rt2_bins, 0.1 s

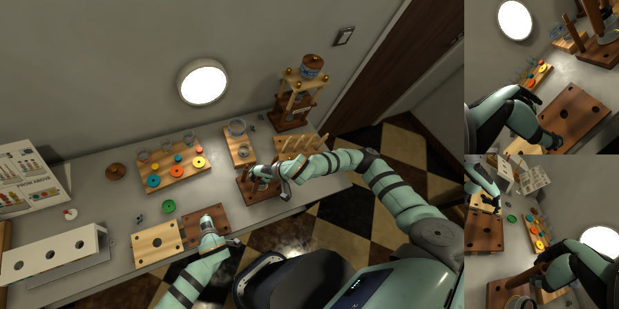R 470 -69 238, 0 -1 -100, 90 43 -1, 14, tips 13 25 104, 20 52 105, 5 52 105. L 449 160 143, 0 0 -100, -97 23 0, 43, tips 13 -1 105, 13 -78 106, 5 -37 62. Base. Camera 306 228 965, 36 -34 -87, -58 -81 7

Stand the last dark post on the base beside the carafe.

0 128 127 116 128 128 128 254 128 128 128 128 128 128 128 128 128 128 128 128 128 128 128 119 128 128 128 128 128 128 128 128 128 128 128 128
